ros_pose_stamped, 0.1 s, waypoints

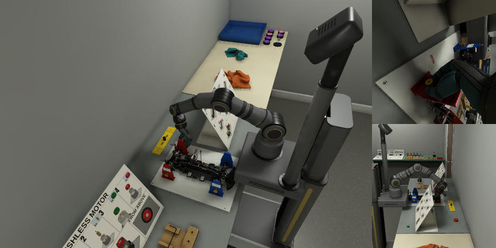R 495 63 48, 27 44 -86, -96 0 -30, 9, tips 12 24 104, 13 55 105, 5 36 56. Base. Camera 68 870 1066, 32 -66 -68, -92 -39 -6
pose: {position: {x: 0.4948, y: 0.0626, z: 0.0482}, orientation: {x: -0.704, y: 0.659, z: 0.054, w: 0.260}}
gripper: {position: 0.0091}
thumb: {thumb_x: 0.0118, thumb_y: 0.0238, thumb_z: 0.1039}
index: {index_x: 0.0128, index_y: 0.0546, index_z: 0.1048}
middle: {middle_x: 0.0055, middle_y: 0.0364, middle_z: 0.0557}
base: {forward: 0.0000, left: 0.0000, turn_left: 0.000}

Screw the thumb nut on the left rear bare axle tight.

pose: {position: {x: 0.4930, y: 0.0619, z: 0.0482}, orientation: {x: -0.704, y: 0.611, z: -0.061, w: 0.357}}
gripper: {position: 0.0000}
thumb: {thumb_x: 0.0149, thumb_y: 0.0444, thumb_z: 0.0969}
index: {index_x: 0.0158, index_y: 0.0357, index_z: 0.0980}
middle: {middle_x: 0.0055, middle_y: 0.0371, middle_z: 0.0574}
base: {forward: -0.0001, left: 0.0002, turn_left: 0.001}
